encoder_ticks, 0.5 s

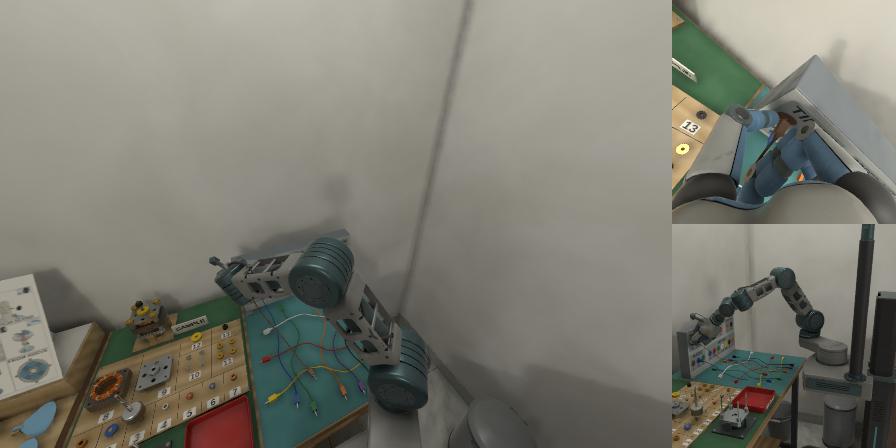R joints 34 -82 29 94 35 19 116, 689 174 187, 72 -2 -70, -2 -100 0, 22, tips 0 -23 158, -22 0 94, 0 18 157, 18 0 123. Torso joints 587. Base. Camera 22 126 761, 79 -35 -51, -41 -91 0
2438,1113,2380,3118,2449,2266,3367,22,0,-23,158,-22,0,94,0,18,157,18,0,123,587,0,0,2048

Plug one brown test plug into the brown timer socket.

2457,1091,2363,3149,2428,2254,3369,21,0,-22,158,-24,0,98,0,19,158,25,0,111,587,0,0,2048
